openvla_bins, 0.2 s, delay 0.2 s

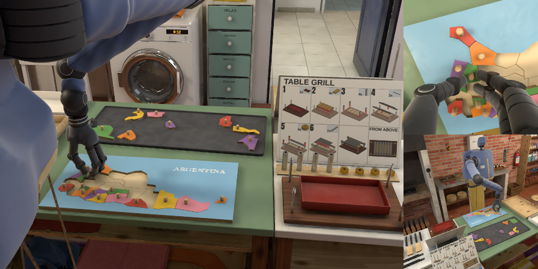R -381 120 1461, 4 87 48, 91 17 -38, 14, tips 0 -19 176, 15 19 178, -15 15 177. Base. Camera 1670, -2 -86 -50

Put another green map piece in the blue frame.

128 124 126 128 128 128 34 128 128 128 128 128 128 128 128 128 128 128 128
